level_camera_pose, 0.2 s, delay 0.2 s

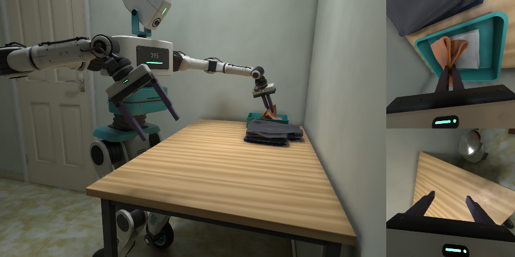R -93 156 713, 56 83 -4, -83 56 5, 100. L 485 234 1577, 42 88 20, -83 30 47, 10. Base. Camera 1120, 0 22 98, 100 -2 0
R477539428556583496417556505100 L621559644542588520417530547010 B500500500

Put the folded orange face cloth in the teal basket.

L618562646547587514418538543005
